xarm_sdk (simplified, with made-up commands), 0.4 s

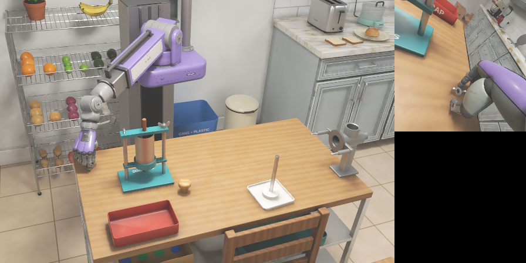R 479 -470 15, 0 0 -100, 84 -54 0, 14, tips 15 25 122, 15 71 123, 6 36 87, -9 31 78, -18 32 70. Base. Camera 1796 -728 1039, -73 40 -55, 45 89 5
arm.set_servo_cartesian([479.4, -470.0, 14.7, -179.9, -0.3, 57.6])
arm.set_gripper_position(124)
arm.move_thumb(14.9, 24.6, 121.7)
arm.move_index(14.9, 70.7, 122.8)
arm.move_middle(6.2, 35.8, 86.9)
arm.move_ring(-8.6, 31.3, 78.2)
arm.move_little(-18.1, 32.1, 70.0)
base.move(0.0, 0.0, 0.0)

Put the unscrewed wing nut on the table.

arm.set_servo_cartesian([481.7, -466.4, 68.4, -180.4, -0.2, 58.6])
arm.set_gripper_position(201)
arm.move_thumb(14.8, 18.5, 121.9)
arm.move_index(14.9, 74.7, 122.8)
arm.move_middle(6.1, 35.9, 87.1)
arm.move_ring(-8.7, 31.2, 77.7)
arm.move_little(-17.5, 31.9, 69.9)
